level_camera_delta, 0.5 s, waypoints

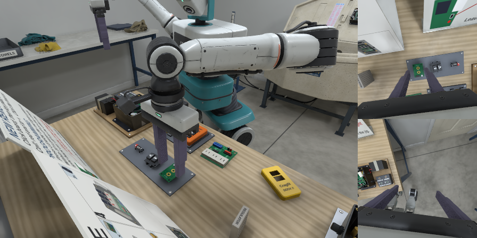R -320 216 928, 0 100 0, -40 0 92, 128. L -28 371 366, 0 100 0, -70 0 72, 50. Base. Camera 1319, -1 55 83, 100 2 0

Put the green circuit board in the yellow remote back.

R500500500 L496525501500498500500 B500500500
